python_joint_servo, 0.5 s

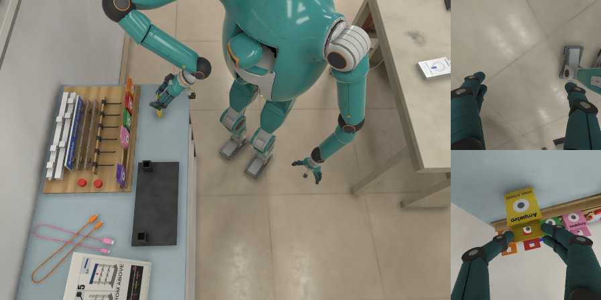R joints 100 43 -116 133 54 -100 90, 371 -235 881, 48 -53 -70, 83 53 17, 45, tips 0 -28 146, 12 32 147, -12 36 147. L joints 4 30 -69 40 -154 11 -41, 29 364 351, 0 0 -100, 2 -100 0, 126, tips 0 75 145, 12 -74 147, -12 -74 147. Torso joints 480. Base. Camera 748 351 1916, -33 -23 -92, -62 79 3
right.servo_j([1.754, 0.754, -2.025, 2.327, 0.943, -1.740, 1.568])
right.gripper.move(0.045)
right.move_thumb(0.000, -0.028, 0.146)
right.move_index(0.012, 0.032, 0.147)
right.move_middle(-0.012, 0.036, 0.147)
left.servo_j([0.066, 0.522, -1.212, 0.698, -2.686, 0.196, -0.714])
left.gripper.move(0.126)
left.move_thumb(0.000, 0.075, 0.145)
left.move_index(0.012, -0.074, 0.147)
left.move_middle(-0.012, -0.074, 0.147)
torso.move(0.480)
base.move(0.000, 0.000, 0.000)

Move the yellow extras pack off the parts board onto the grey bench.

right.servo_j([1.746, 0.750, -2.029, 2.321, 0.935, -1.738, 1.570])
right.gripper.move(0.046)
right.move_thumb(0.000, -0.033, 0.146)
right.move_index(0.012, 0.036, 0.147)
